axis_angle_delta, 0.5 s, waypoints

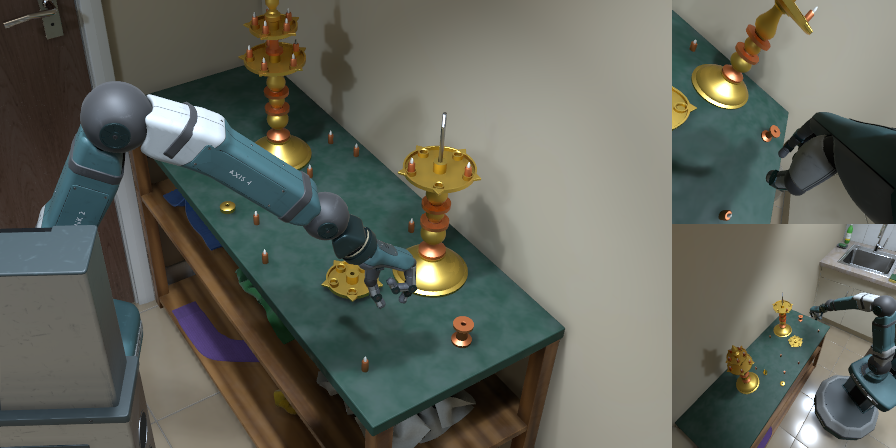R 117 -544 144, -12 -4 -99, 25 -97 1, 13, tips 15 27 124, 15 67 125, 6 43 74. Base. Camera -988 -404 1253, 76 -3 -65, -4 -100 0

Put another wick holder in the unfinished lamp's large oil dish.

position: -4.2 5.0 -8.6; rotation: -0.06 0.98 -0.21 2.8; thumb: 0.0 0.0 0.0; index: 0.0 0.0 0.0; middle: 0.0 0.0 0.0
base: 0.0 0.0 0.0
